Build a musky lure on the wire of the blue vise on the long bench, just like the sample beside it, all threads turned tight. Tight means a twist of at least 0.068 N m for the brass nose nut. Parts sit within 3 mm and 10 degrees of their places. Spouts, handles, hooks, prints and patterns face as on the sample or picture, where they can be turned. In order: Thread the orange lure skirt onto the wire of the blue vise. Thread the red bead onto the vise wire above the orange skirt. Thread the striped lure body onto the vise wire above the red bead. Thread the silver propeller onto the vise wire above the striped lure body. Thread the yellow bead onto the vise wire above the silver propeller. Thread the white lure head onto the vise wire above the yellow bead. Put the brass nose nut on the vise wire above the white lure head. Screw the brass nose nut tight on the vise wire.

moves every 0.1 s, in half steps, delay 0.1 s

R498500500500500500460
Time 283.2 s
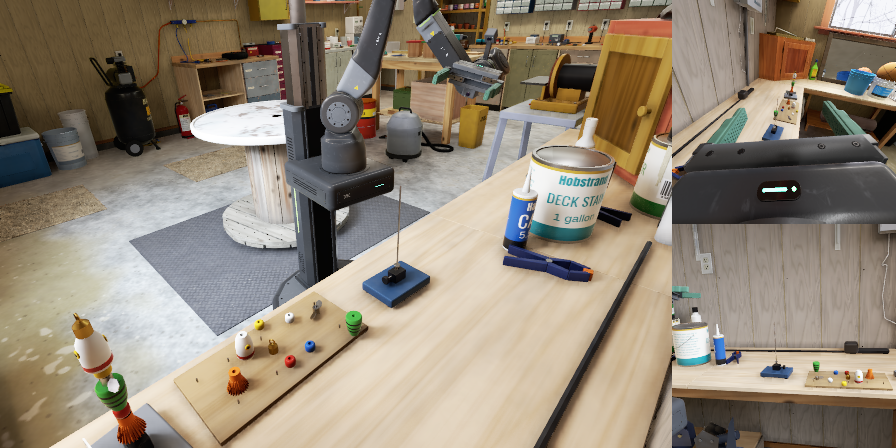C528 R566533471443507418419477555110e544459536

R502504486502500498460
R506512466506498494460
R512522438510496490500
R518530412512494488460
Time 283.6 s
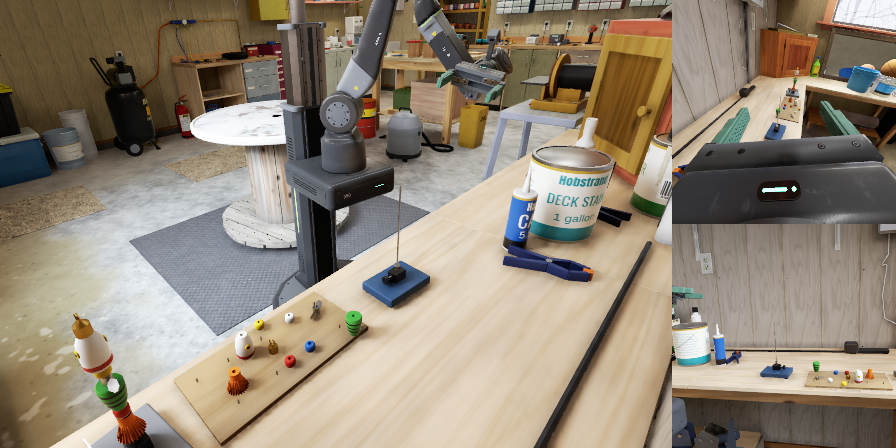C528 R567534467444511418418478553091e545459535

R516532396512494486460
R514530390512492484471
R508526388512490484500
R504522388512490484500
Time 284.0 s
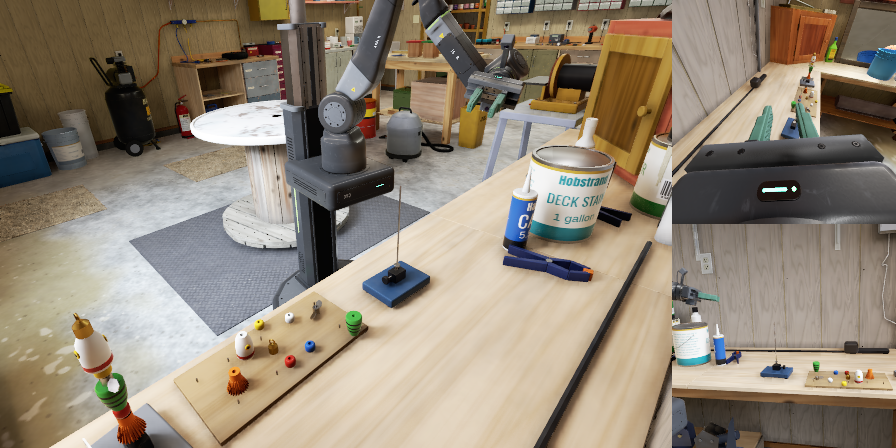C528 R571541445449524417414482548033e546461525

R498518388510490486500
R492514386508488486500
R484512386506488488500
R478508388506488488500
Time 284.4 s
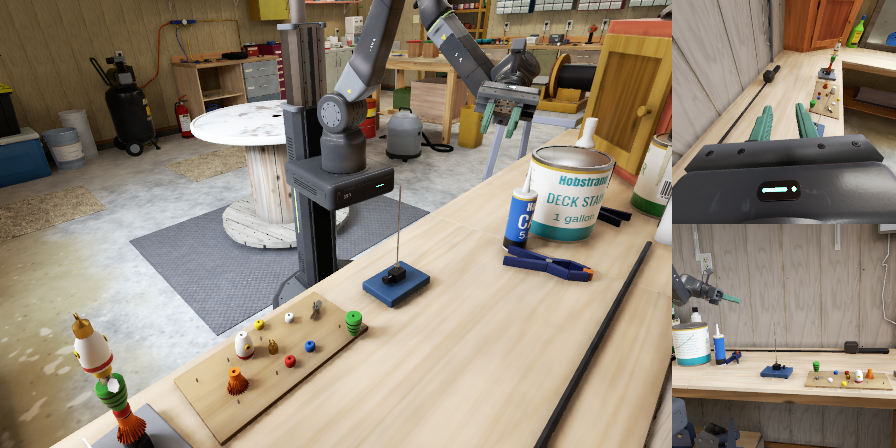C528 R570545420458535416410488541033e544463513

R474508392506488490500
R468504394504488490500
R460502396502488492500
R452500398502486494500
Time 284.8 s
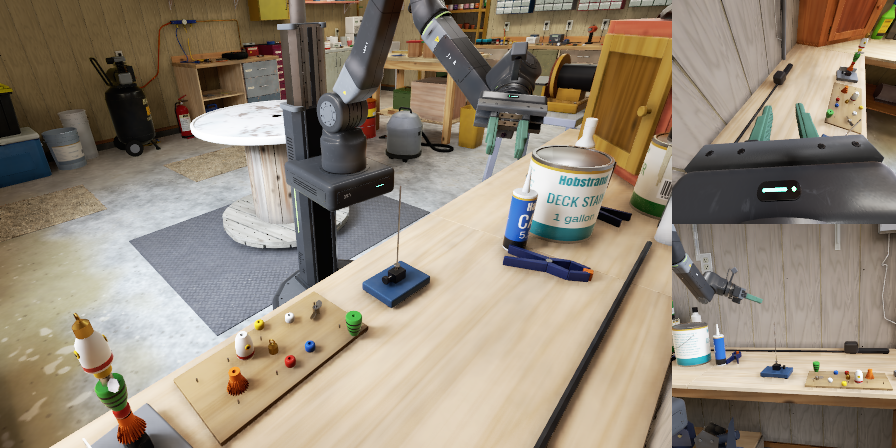C528 R563547394468541415406493533033e537466500

R446498400504486494500
R440496404502486494500
R434496410502486496500
R426498416502488498500
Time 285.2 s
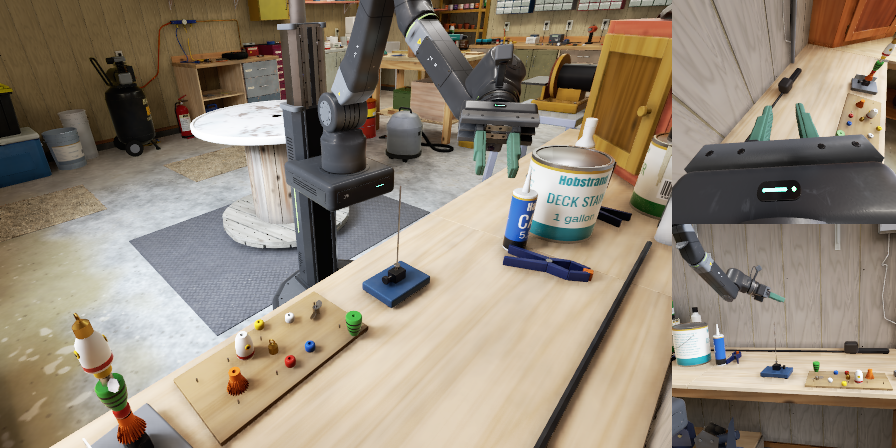C528 R550547374478544413403496523033e529469490

R420496420502488498500
R416496426502488498500
R412494434502488500500
R408494440502488502500
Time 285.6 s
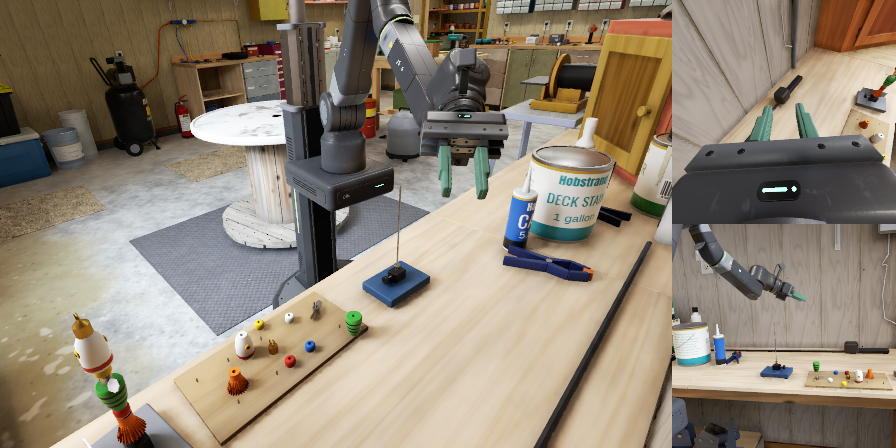C528 R535547359484546412401497516033e521471484

R404496448502488502500
R400498454502488502500
R396500460504488502500
R394506468504490502500
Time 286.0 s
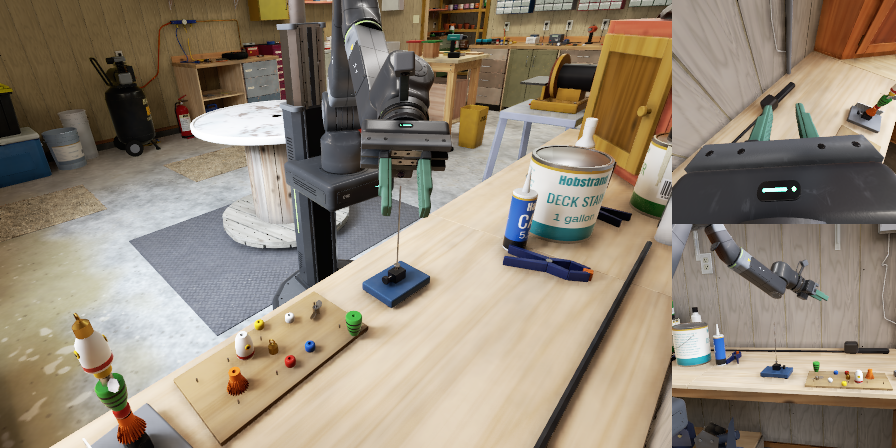C528 R511547347492548412400495506033e505474476

R396516476506490504500
R396524482508490504500
R398536488510492502500
R402550494510494502500
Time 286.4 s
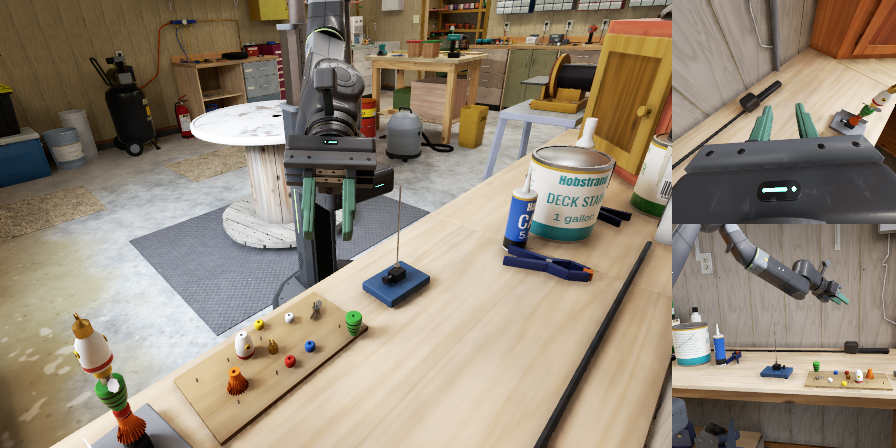C528 R489552342497553415400492499033e493478472

R410564500512496500500
R418576504514496500500
R428586508514498498500
R438594512514498498500
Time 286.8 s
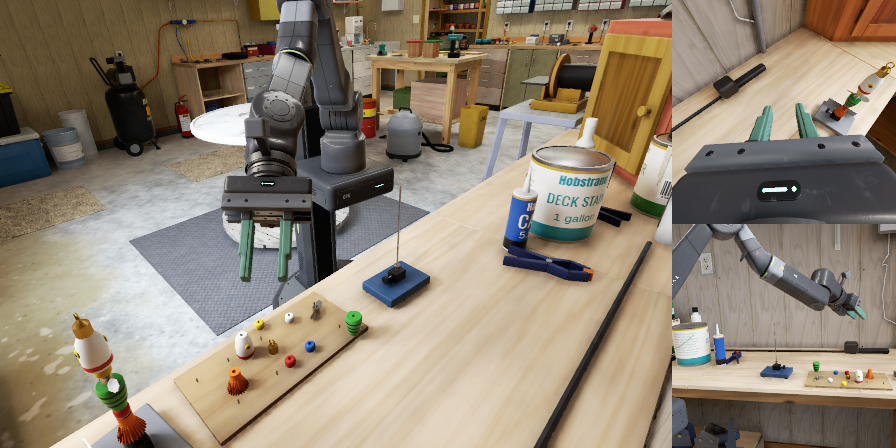C528 R471568342500561421400493495033e482486466

R448600516516498496500
R452602520516498496500
R456602520514496496500
R464600520514494496500
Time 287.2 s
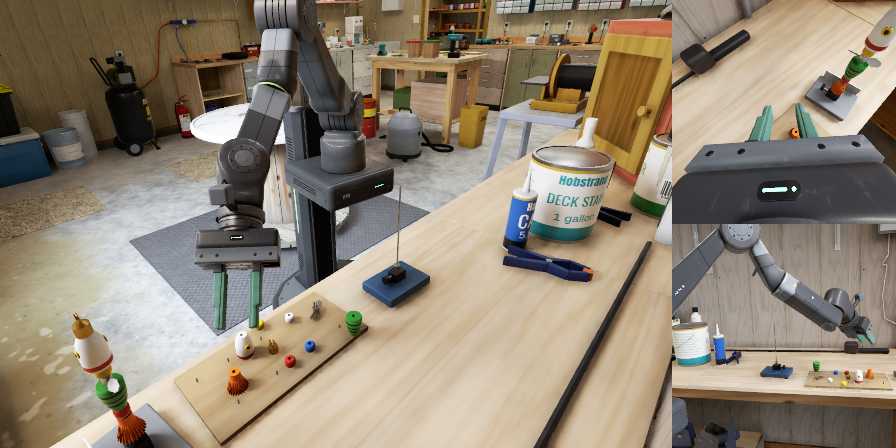C528 R461590345503569428400497492033e473496460

R476586518514494496500
R488560512510494496500
R498534508504494498500
R500512504
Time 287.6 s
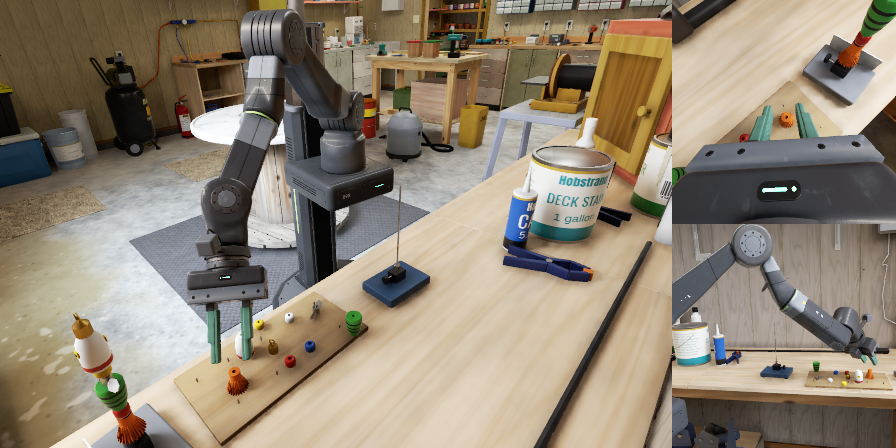C528 R457605348508574433401500487033e468505456

hold
hold
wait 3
R502494504
hold
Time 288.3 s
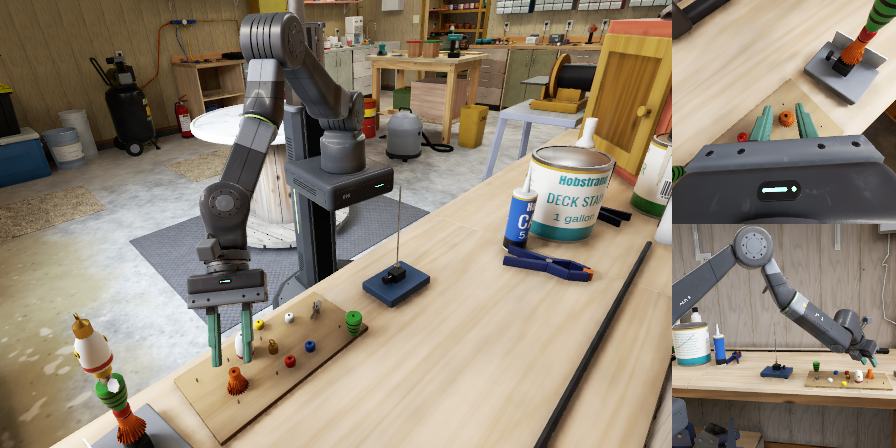C528 R457605348509574433401500487033e468505456

hold
hold
R498508500
R496520498
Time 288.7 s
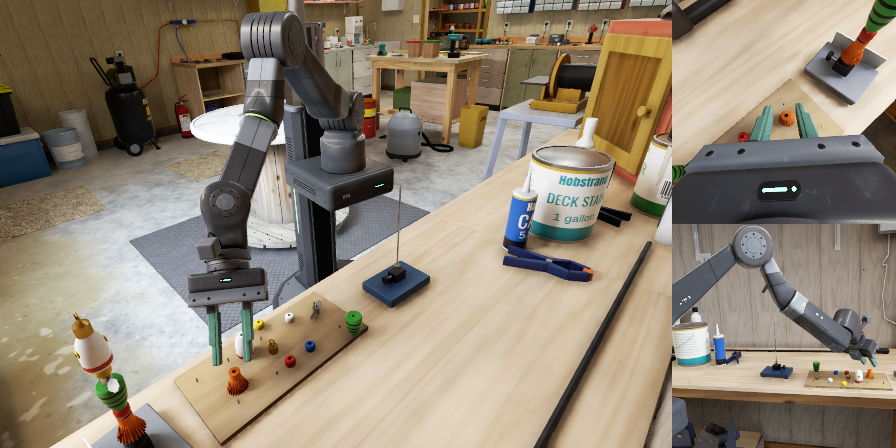C528 R457605348509574433401500487033e468505456

R496524498
R500518500
R502508502
R500502504502500500500
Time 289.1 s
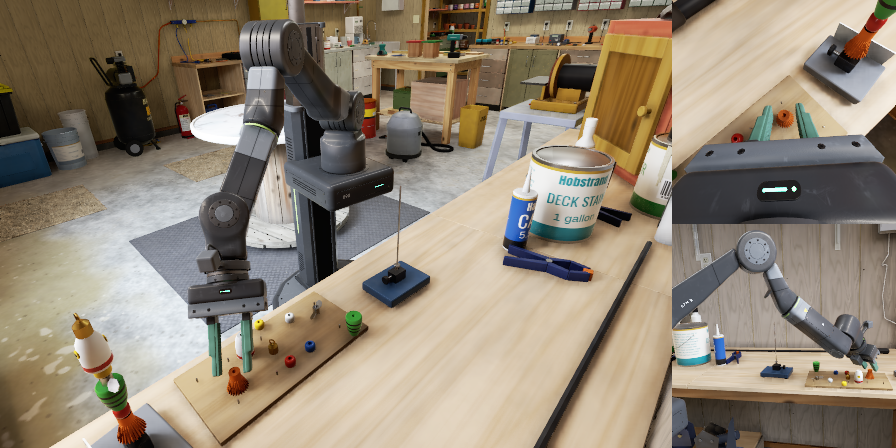C528 R457610347509574433401500487033e468508454

hold
R500498502500500500478
hold
hold
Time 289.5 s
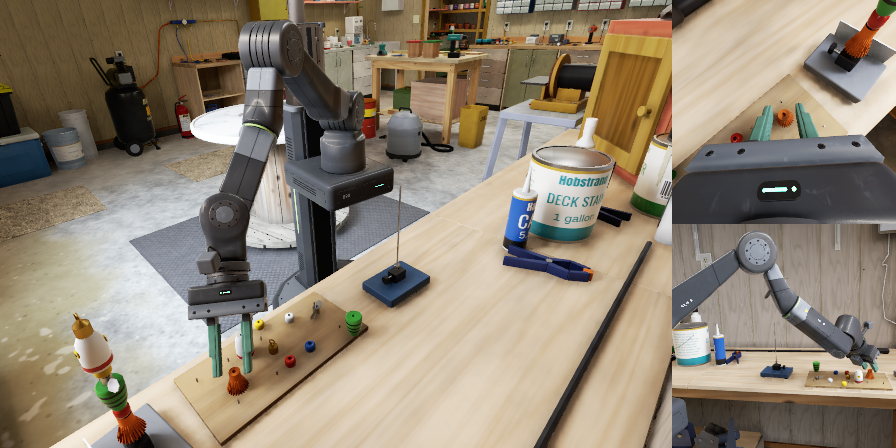C528 R457610347509575434401500487033e468508454

hold
hold
hold
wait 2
R500476504
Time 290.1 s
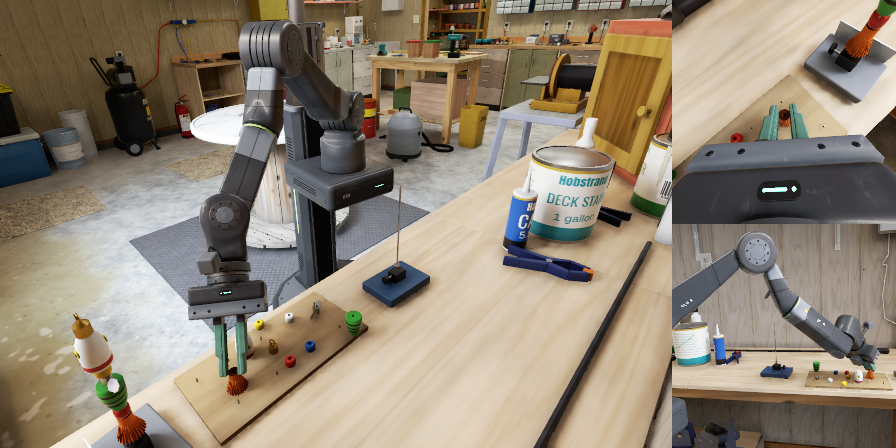C528 R457610347509575434401500487016e468508454

R502452504
R512424510496494502500
R524408516496486502500
R544404528496480502500
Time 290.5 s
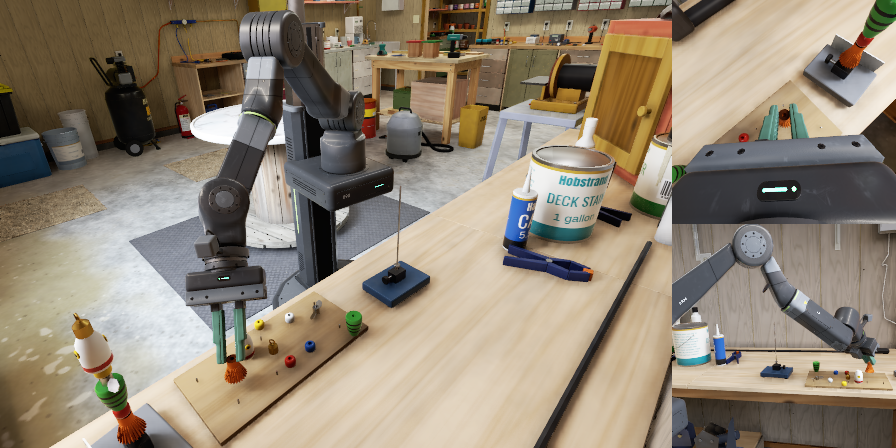C528 R457601348509574433401499486016e469503457

R558412538498478502500
R570422546500476502500
R574426552500474502500
R574432558500474500500
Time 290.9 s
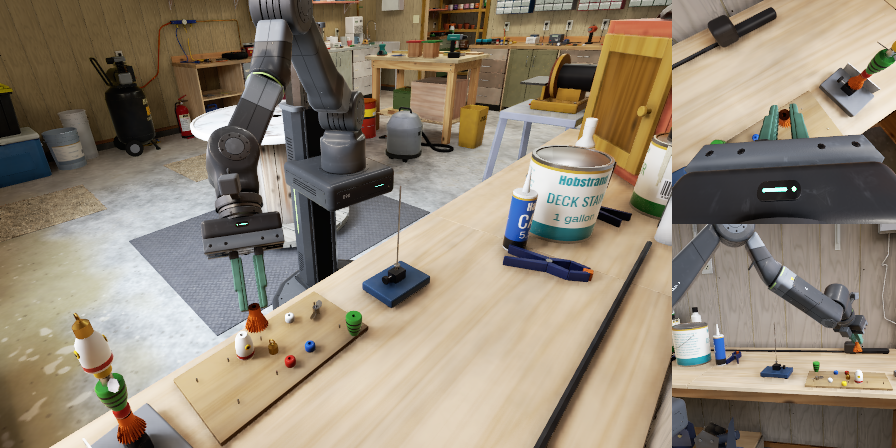C528 R471581356520573435405497468016e475485469

R574434560500474500500
R574438564500474500500
R572440568500476502500
R570444572500476500500
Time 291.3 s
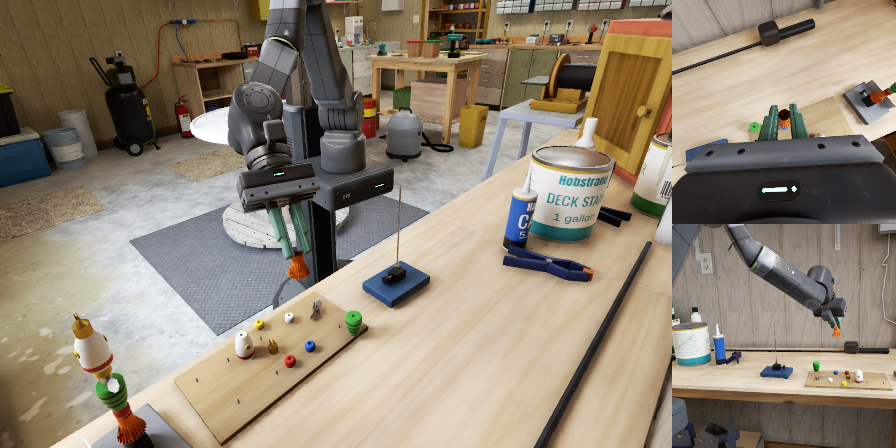C528 R487568369531573439413496451016e482473481

R570446574502474500500
R570452578502474500500
R568456584500474500500
R568464588500474500500
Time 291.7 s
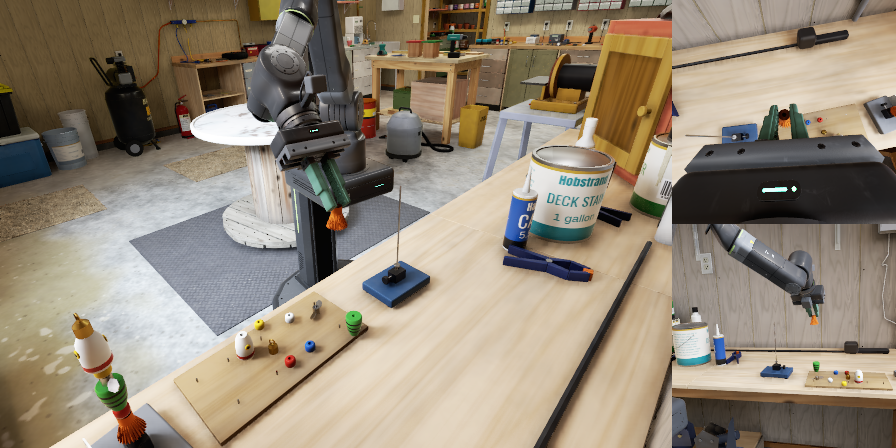C528 R501557384541574446423496436016e488463494

R566470590502474498500
R562480592504474498500
R556490588506476498500
R544498570506480498500
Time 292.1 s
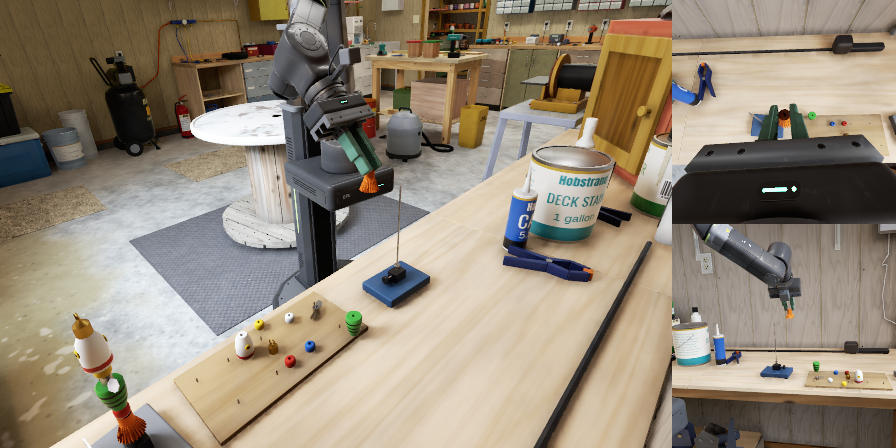C528 R515552403551574456436497423016e492457506

R530500548504486498500
R514502524
hold
hold
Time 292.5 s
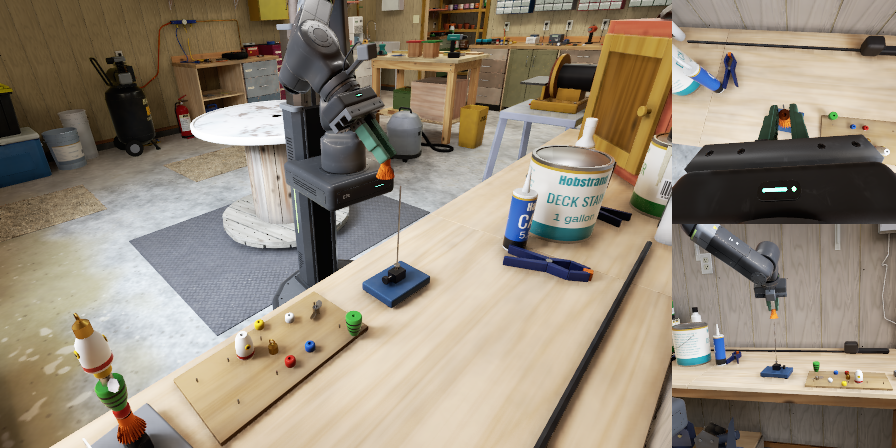C528 R520552412555574462443500418016e493456508

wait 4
R502500502
hold
hold
hold
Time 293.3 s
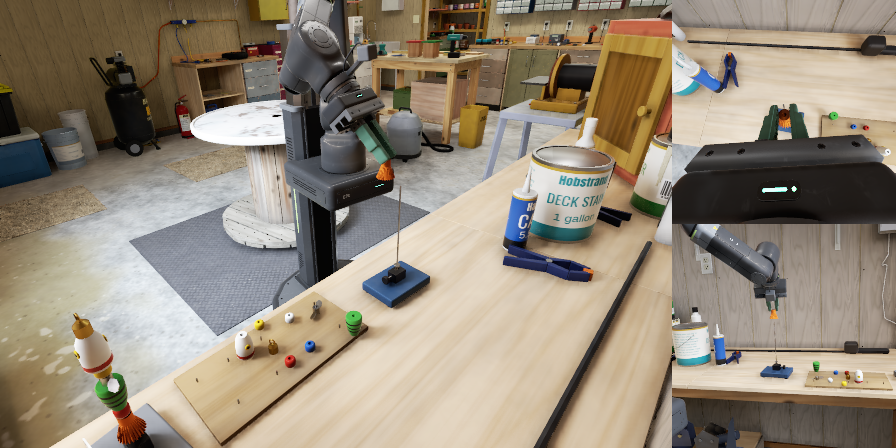C528 R520552411555574462443500418015e493456508

R512500494
R524502488
R530504484
R526506486
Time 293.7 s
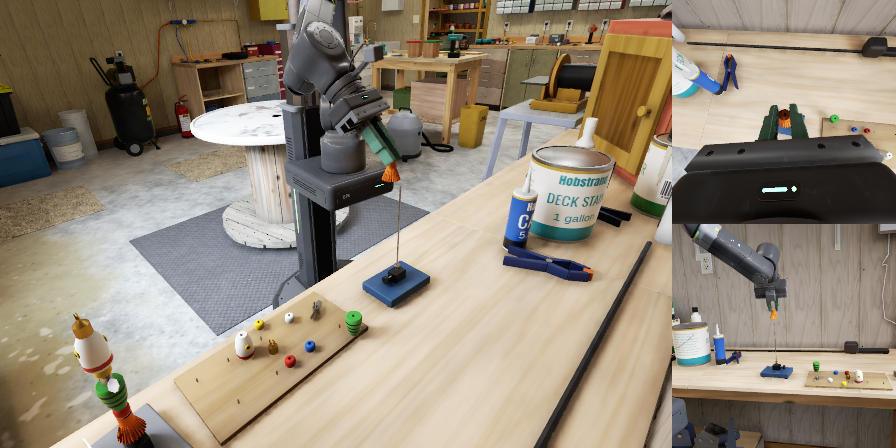C528 R523552409555574462443500418015e494457507

R518508492
R510510498
R504514502
R500518502
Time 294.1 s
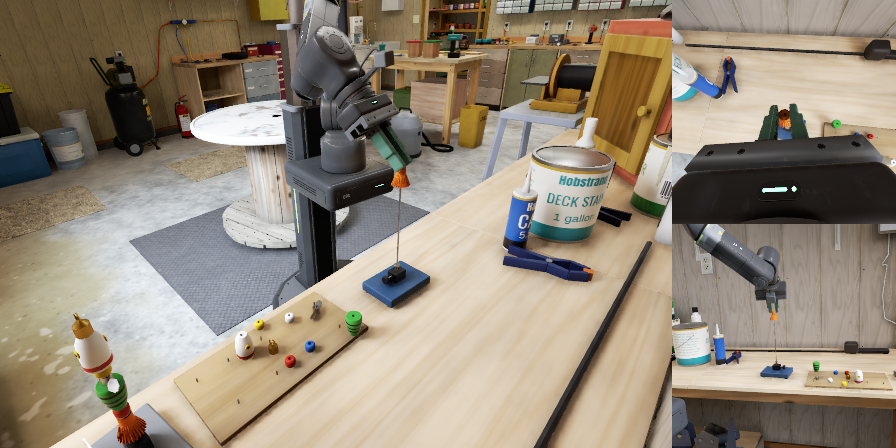C528 R526555407555574462443500418015e495458504

R500530502
R500546502
R502564502
R502578502
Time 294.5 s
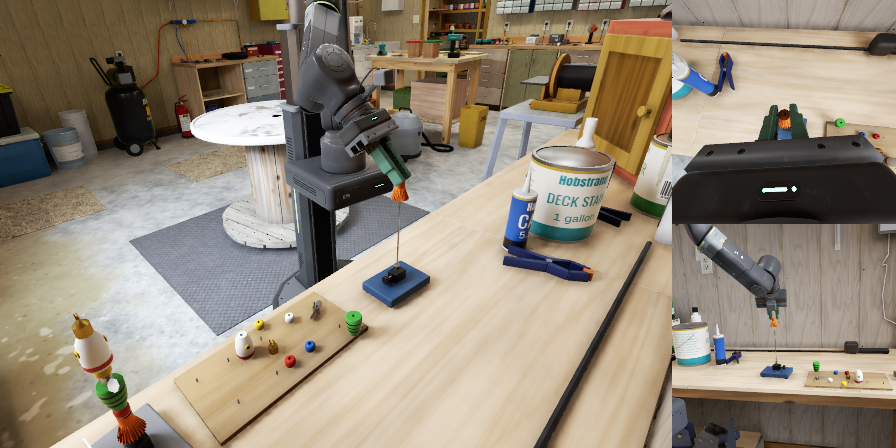C528 R526563408555574462443500418015e495459500

R500586502
R500590504500500500500
R500592504
R500590502
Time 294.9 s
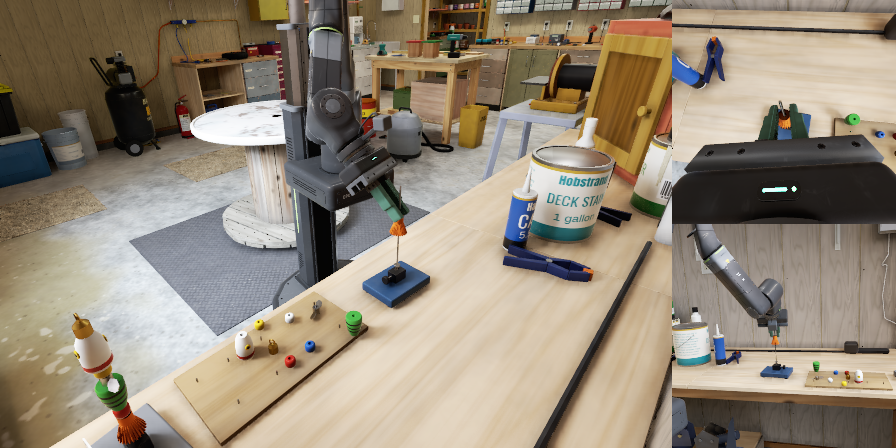C528 R526581408555574462443501418015e495466488

R500570502
R500548504
R500530504
R502520502500500500519
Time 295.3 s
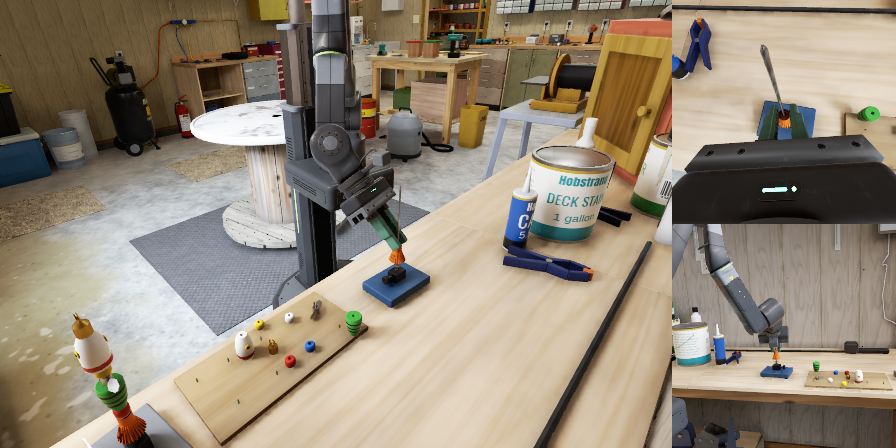C528 R526596408555574462443500418015e496474476

R502512502
hold
hold
hold
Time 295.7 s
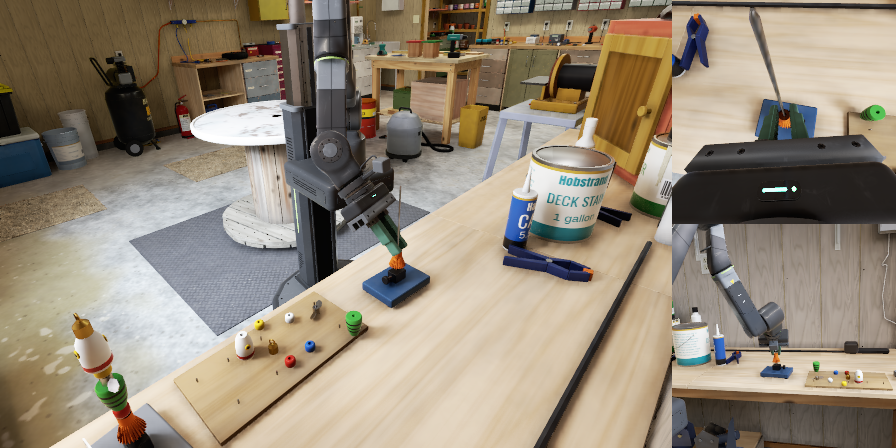C528 R526598408555574462443500418021e496475475

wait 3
R500498502
R498496504
R484488512
R466478518500502500496
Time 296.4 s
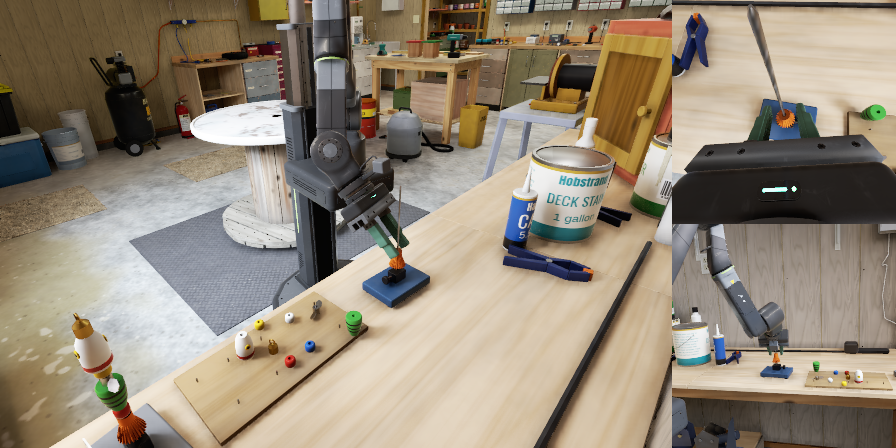C528 R526597408555574462443501418034e495475475

R440474500500510502500
R426482472500518504500
R424496438500524504500
R432508414500528504500
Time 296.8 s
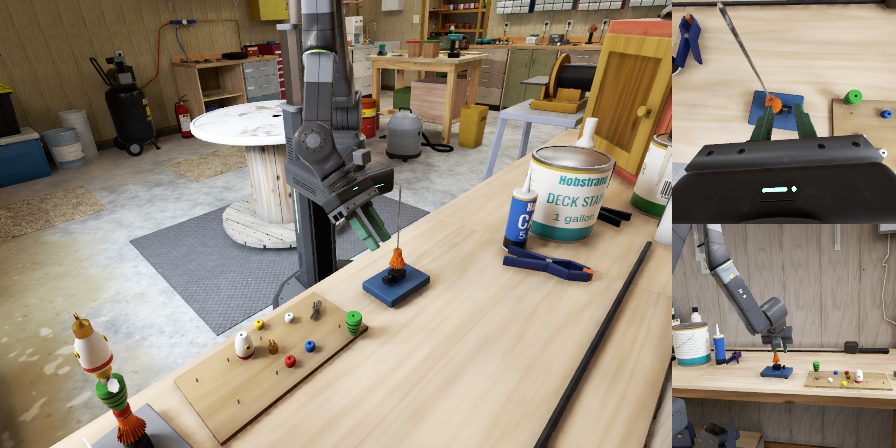C528 R515594407551575458437500422030e490473478

R436516404498532502500
R438514404498532502500
R434514404496534502500
R432512406496536502500
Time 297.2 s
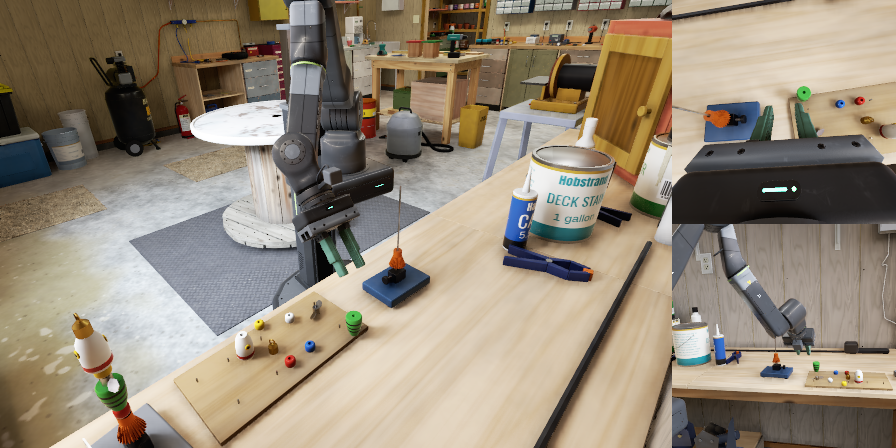C528 R499597385538576447420498440030e485482469

R430514408496536500500
R428518410496536500500
R430530418496536498500
R438538432498534496500
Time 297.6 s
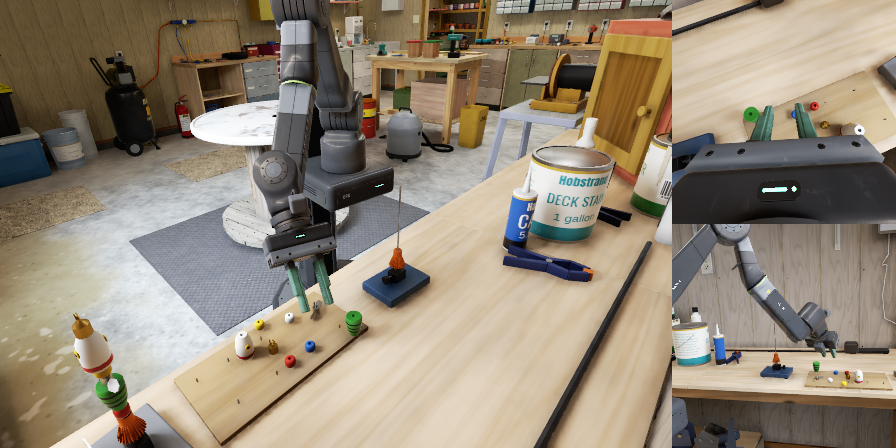C528 R484601365524574437407497462030e481492461

R458540456500526496500
R478536480502518498500
R494520496
R500506500
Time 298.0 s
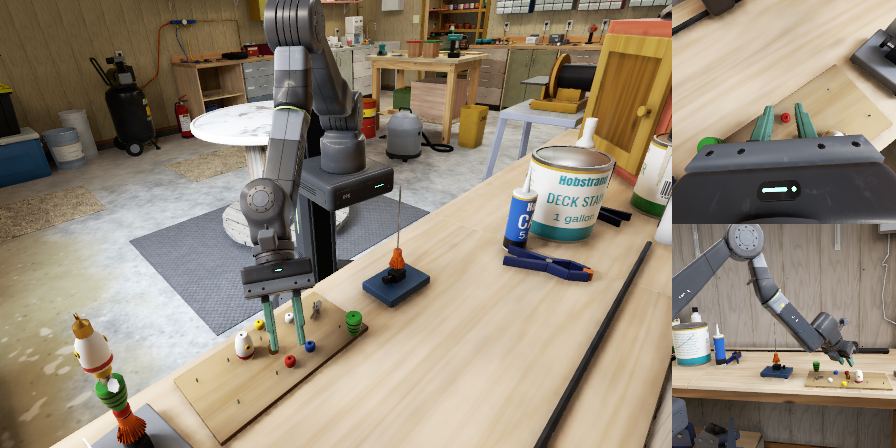C528 R476609357515575435402500478030e480500456

hold
hold
R502510502
R502522502
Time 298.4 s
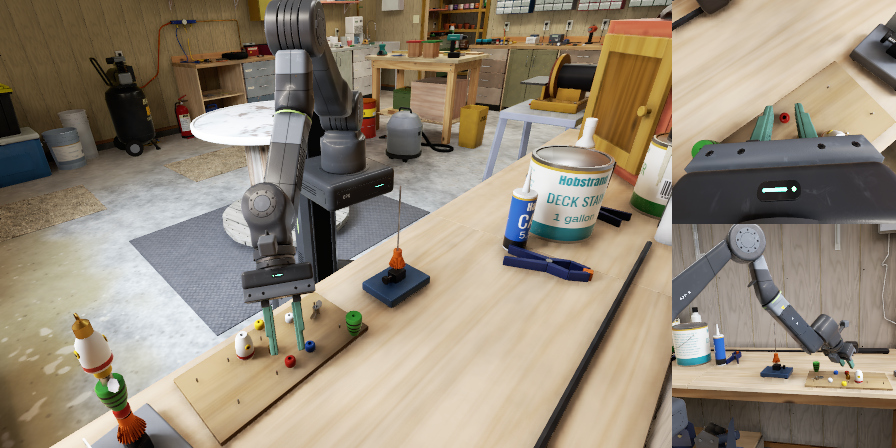C528 R476610357514574435402500478030e480500455

R502524502
R500518502
R500510504
hold
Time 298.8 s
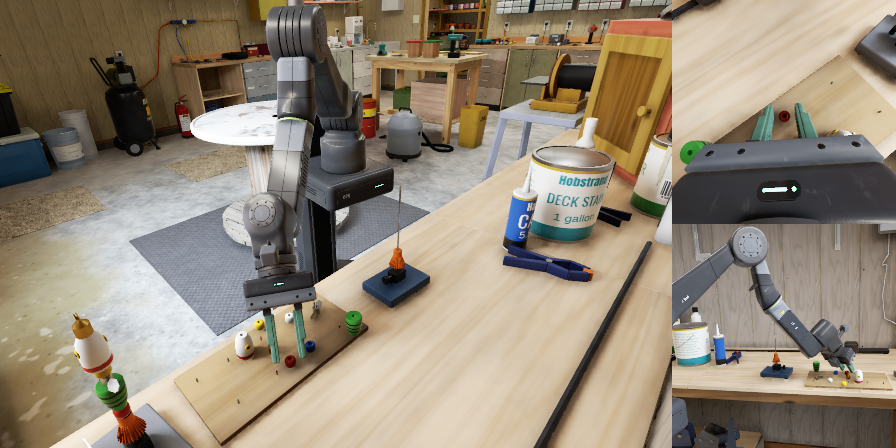C528 R476615357514574435402500478030e481503453

R502498502
R502498502500500500481
hold
hold
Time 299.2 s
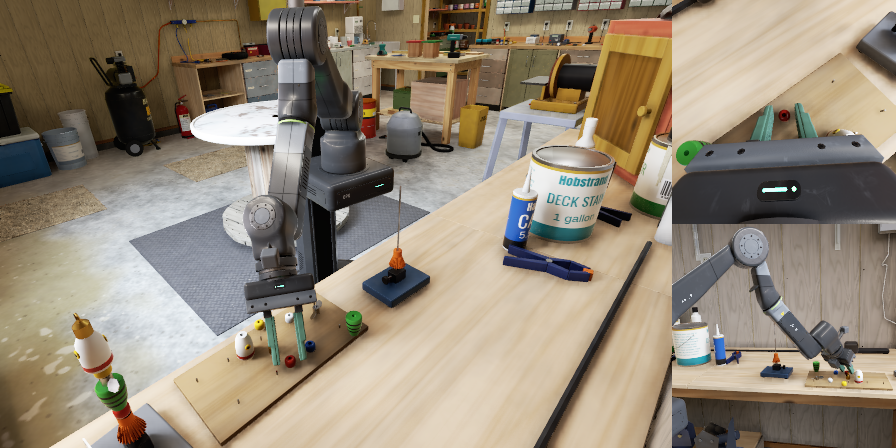C528 R476615357514575435402500478030e481503453

hold
R500498502
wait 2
R500478504
R502454504
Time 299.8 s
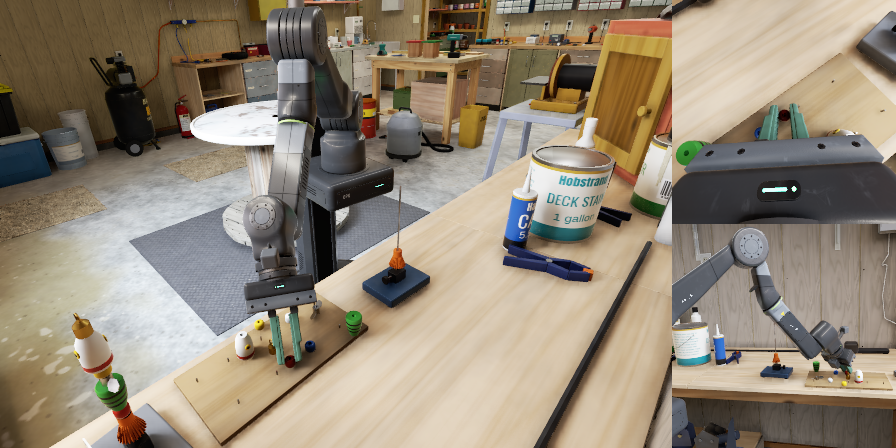C528 R476615357514575435402500478016e481502454

R510424508496494500500
R520408514492486500500
R534402522492480500500
R546406530494478500500
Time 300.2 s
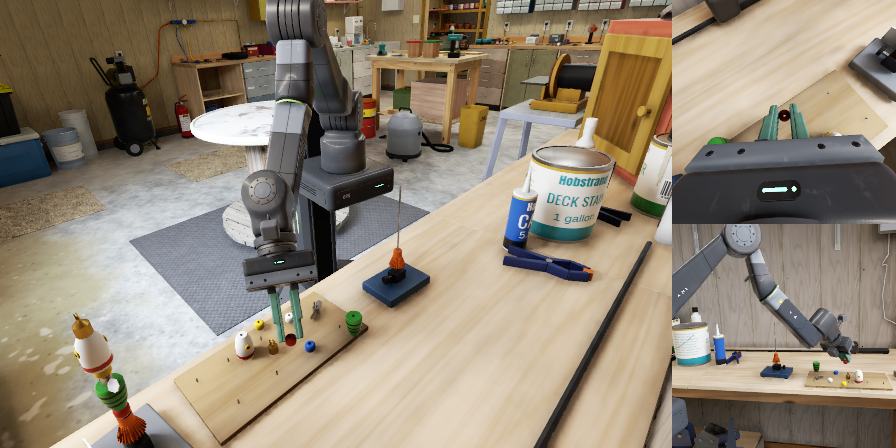C528 R479599358518572433404499472016e481491462

R554412538494476500500
R560416544496476500500
R562422550496474500500
R562424556498474500500
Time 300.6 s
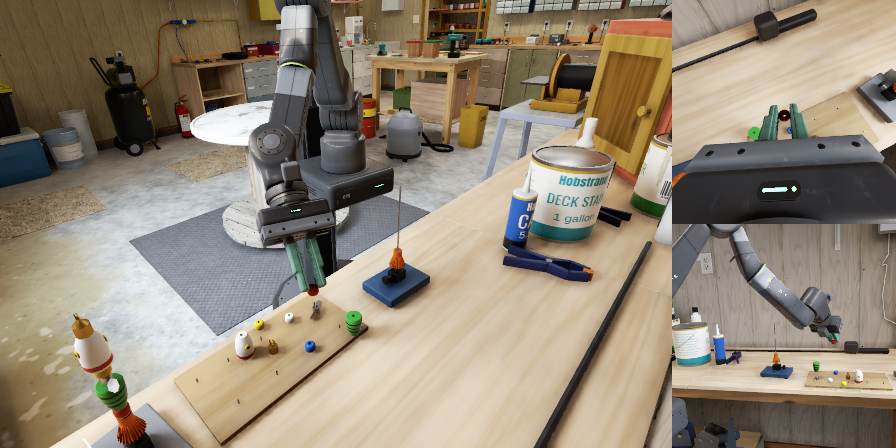C528 R489583365528570434409497458016e484481470

R562430562498474500500
R560434566498474502500
R560440572500474502500
R558444578502474502500
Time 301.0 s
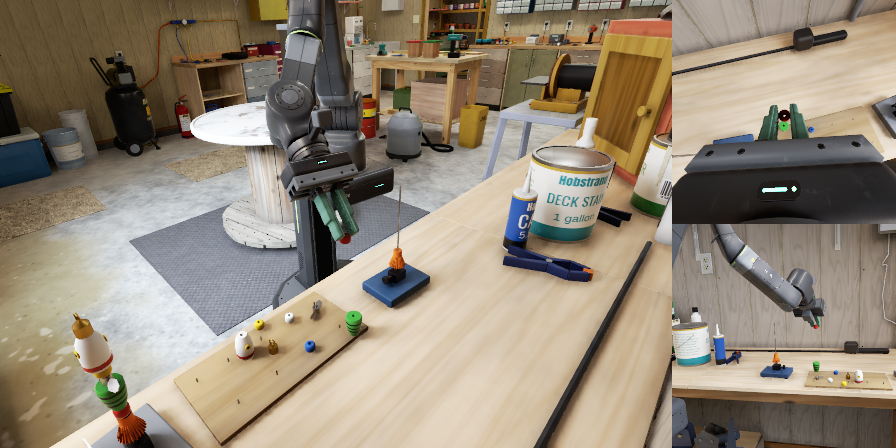C528 R504566379540569440420495440016e489467486

R558454586504472502500
R556464590506472502500
R552476592508474500500
R546486590508476500500
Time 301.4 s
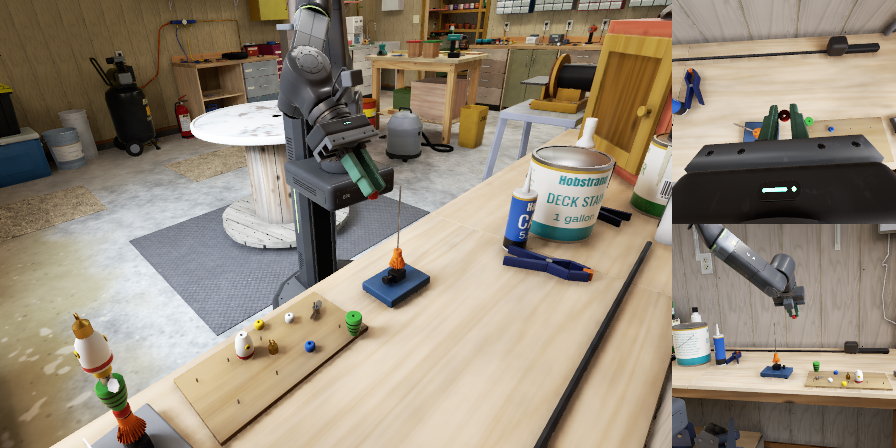C528 R514558395549571450431496427016e492461496

R534496572508480500500
R522502550508486502500
R510504524
hold
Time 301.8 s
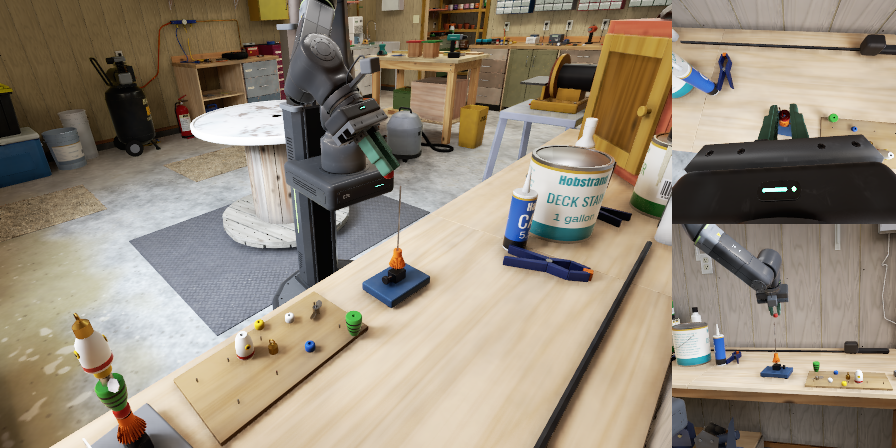C528 R522557410555575462443500418016e493457504

hold
hold
R510500496
R520502492
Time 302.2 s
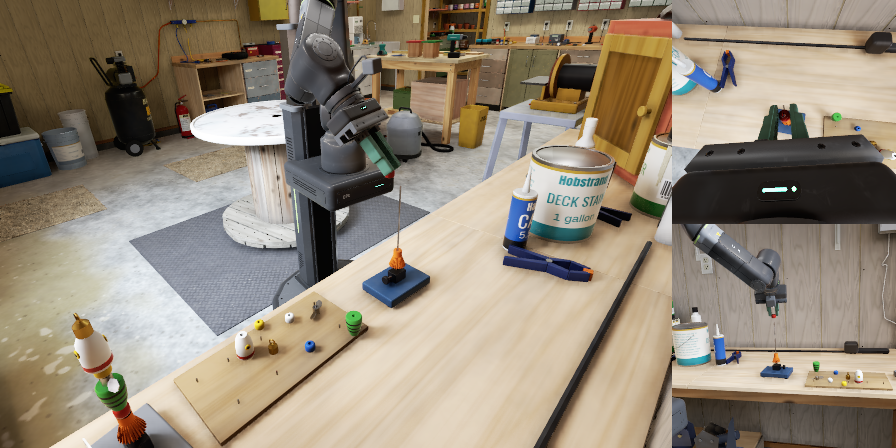C528 R523557410555575462443500418016e494458504

R522504490
R520506490
R514508494
R506512498
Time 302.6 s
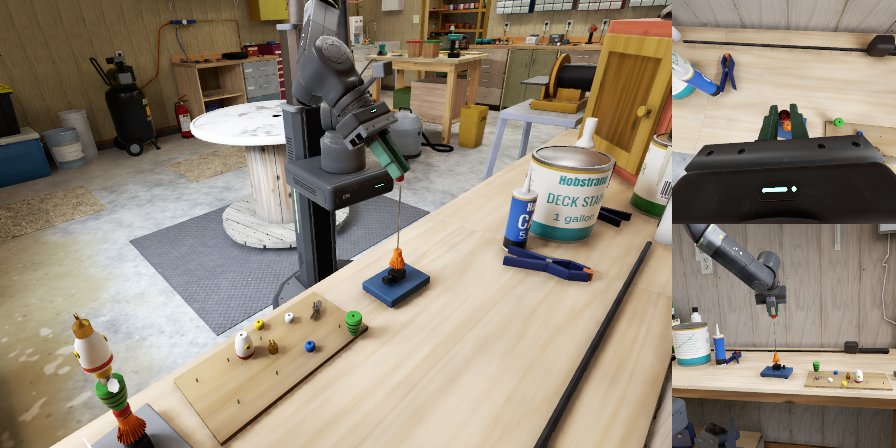C528 R526558408555575462443500418016e495458502

R502514500
R502518502
R502530502
R500546502
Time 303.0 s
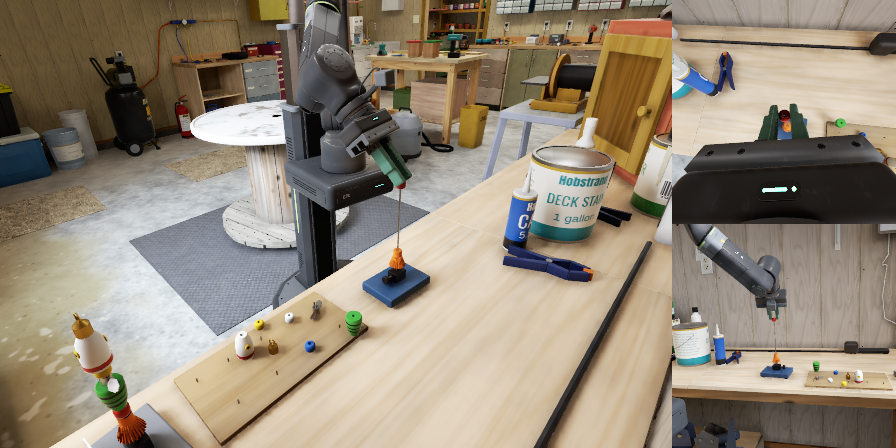C528 R527563408555575462443500418016e495460498

R500564502
R500576502
R502586502
R500588502
